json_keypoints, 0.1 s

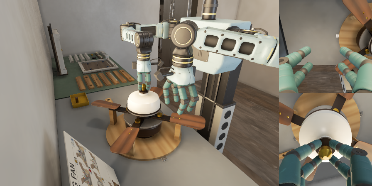R 388 -18 265, 0 0 -100, 36 93 0, 13, tips 19 -15 131, 19 14 131, -19 14 131, -19 -14 131. L 413 281 330, 0 0 -100, -1 -100 0, 54, tips 18 35 131, 19 -36 131, -19 -35 131, -19 35 131. Base. Camera 744 684 631, -38 -80 -46, -90 43 -1
{"right": {"points": [387.5, -17.6, 385.0, 381.6, -33.3, 265.1, 393.6, -2.5, 265.0], "thumb": [18.8, -14.8, 131.2], "index": [18.6, 14.4, 130.8], "middle": [-18.6, 14.5, 130.8], "ring": [-18.6, -14.3, 131.0]}, "left": {"points": [412.6, 281.0, 449.8, 412.4, 244.2, 329.7, 413.5, 318.6, 330.0], "thumb": [18.5, 34.9, 131.3], "index": [18.6, -35.7, 130.8], "middle": [-18.6, -34.8, 131.1], "ring": [-18.6, 34.8, 131.4]}, "base": [0.0, 0.0, 0.000]}

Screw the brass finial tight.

{"right": {"points": [386.8, -17.3, 385.6, 382.5, -28.9, 265.6, 391.2, -6.6, 265.5], "thumb": [18.8, -9.9, 131.2], "index": [18.6, 10.4, 130.8], "middle": [-18.6, 10.5, 130.8], "ring": [-18.6, -9.4, 131.0]}, "left": {"points": [412.6, 281.0, 449.9, 412.4, 244.2, 329.7, 413.5, 318.7, 330.0], "thumb": [18.7, 35.2, 130.4], "index": [18.6, -36.1, 130.8], "middle": [-18.6, -35.6, 131.0], "ring": [-18.6, 34.7, 131.5]}, "base": [0.1, -0.2, 0.000]}
